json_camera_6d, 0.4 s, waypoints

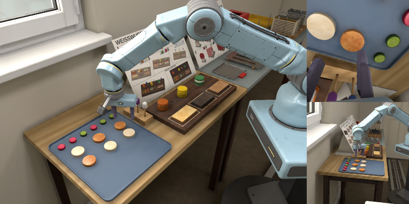R -137 48 948, 0 82 58, -99 -7 10, 54. Camera 647, 0 -82 -57
{"arm": {"position": [-0.137, 0.048, 0.948], "rotation": [-0.116, 0.573, -0.812, -0.993, -0.066, 0.095], "gripper": 0.054}}

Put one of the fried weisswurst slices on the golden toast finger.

{"arm": {"position": [-0.153, 0.065, 0.959], "rotation": [-0.115, 0.572, -0.812, -0.993, -0.069, 0.092], "gripper": 0.054}}
